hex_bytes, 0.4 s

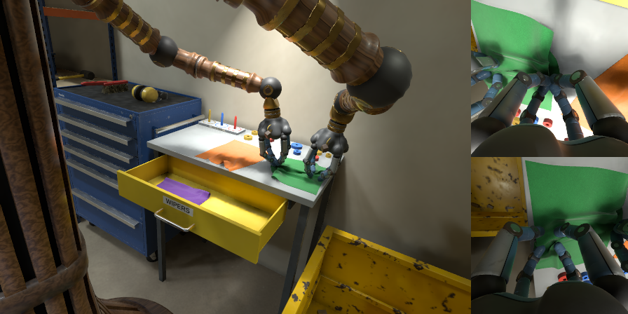R 346 461 933, -13 99 7, -28 -10 96, 34, tips 0 -27 178, 25 0 179, 0 27 179, -30 3 178. L 200 454 993, 22 97 -7, -86 16 -48, 4, tips 0 13 176, 8 0 174, 1 -11 175, -9 1 174. Base. Camera 1342, 3 41 91, 100 -8 0

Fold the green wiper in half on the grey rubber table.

7F07EF7CE80C800806E5E8008488047AC80080A8057C680683F802806800800800800800800FEB80087C8598B37FB87C80A74E878759805876800800800
